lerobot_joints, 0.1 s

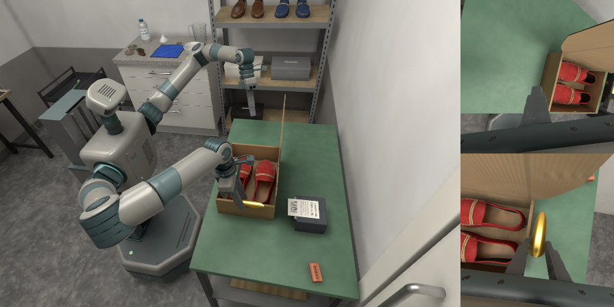R joints 132 35 -115 104 -70 77 -119, 619 -188 149, 26 -1 -97, 0 -100 1, 34. L joints 131 57 -110 99 -55 76 -115, 596 282 192, 20 -43 -88, 37 -80 47, 0. Torso joints 462. Base. Camera 726 -698 929, -18 68 -71, 98 19 -7
{"right_j1.pos": 132.4, "right_j2.pos": 35.0, "right_j3.pos": -115.4, "right_j4.pos": 103.6, "right_j5.pos": -70.5, "right_j6.pos": 77.1, "right_j7.pos": -119.0, "right_grip.pos": 27, "left_j1.pos": 131.0, "left_j2.pos": 56.8, "left_j3.pos": -109.6, "left_j4.pos": 98.7, "left_j5.pos": -54.6, "left_j6.pos": 76.3, "left_j7.pos": -115.1, "left_grip.pos": 0, "t1.pos": 462.3, "forward.pos": 0.0, "left.pos": 0.0, "turn_left.pos": 0.0}

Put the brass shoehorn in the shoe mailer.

{"right_j1.pos": 132.6, "right_j2.pos": 28.2, "right_j3.pos": -113.5, "right_j4.pos": 102.5, "right_j5.pos": -68.2, "right_j6.pos": 76.4, "right_j7.pos": -113.5, "right_grip.pos": 19, "left_j1.pos": 131.0, "left_j2.pos": 56.8, "left_j3.pos": -109.6, "left_j4.pos": 98.6, "left_j5.pos": -54.6, "left_j6.pos": 76.3, "left_j7.pos": -115.1, "left_grip.pos": 0, "t1.pos": 461.8, "forward.pos": 0.0, "left.pos": -0.1, "turn_left.pos": 0.0}
